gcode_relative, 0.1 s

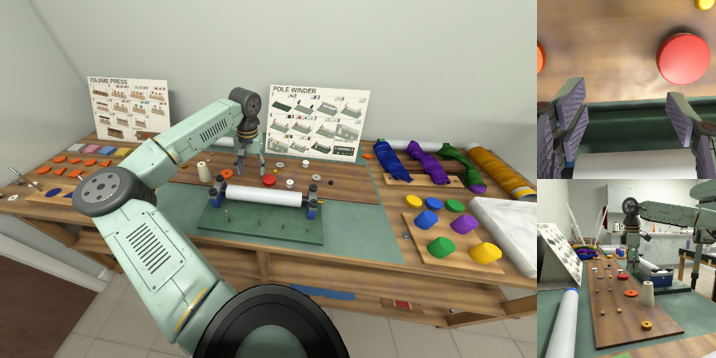R 730 82 85, -1 0 -100, -18 -98 0, 70. Base. Head 2 45. Camera 237 3 531, 71 2 -71, 3 -100 0

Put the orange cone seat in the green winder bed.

G91 G1 X9.1 Y20.4 Z-6.1 A-0.1 B-0.1 C3.2 S70.0
